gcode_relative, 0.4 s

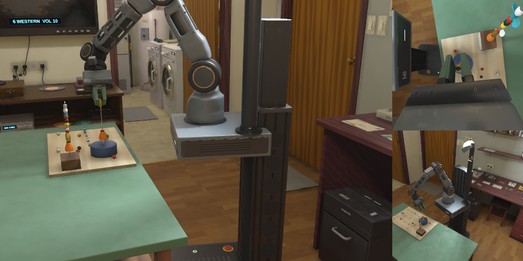R 427 24 211, -13 65 -75, 98 20 1, 15. Base. Camera 289 1415 516, -13 -95 -29, -99 14 0

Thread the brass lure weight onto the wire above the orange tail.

G91 G1 X0.0 Y0.0 Z-56.7 A0.0 B0.0 C0.0 S12.3
